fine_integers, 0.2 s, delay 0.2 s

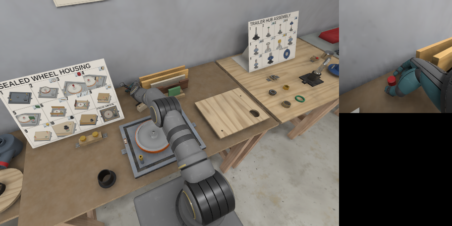R 776 45 813, 60 50 -63, 64 -77 0, 21, tips 13 16 104, 13 63 105, 5 37 62. Base. Camera 10 127 1483, 57 -26 -78, -41 -91 0
77617,4471,81322,-24418,-8792,-11636,2138,1280,1578,10428,1273,6295,10521,502,3657,6225,0,0,0

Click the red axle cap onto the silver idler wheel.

77645,4467,81276,-24419,-8790,-11635,984,1284,2306,10426,1256,5536,10529,497,3679,6313,2,-3,-6
